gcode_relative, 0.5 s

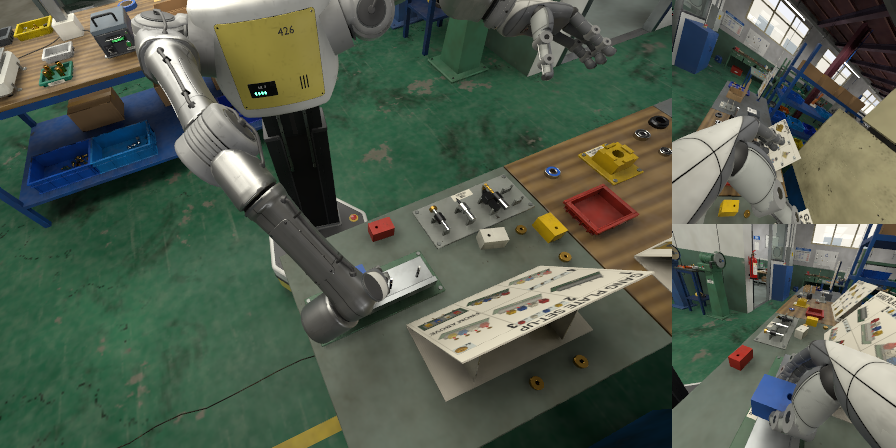R 578 97 142, -42 -10 -90, -21 98 -1, 38, tips 14 24 134, 26 78 135, 7 78 135, -11 47 60. L 429 519 528, 91 19 -38, 23 -97 7, 104, tips 9 10 133, 25 -112 135, 6 -113 135, -11 -113 131. Base. Camera 886 43 880, -55 3 -84, 18 98 -9

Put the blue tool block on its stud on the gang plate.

T1 G91 G1 X-0.8 Y0.4 Z-9.6 A0.0 B0.0 C0.0 S23.3
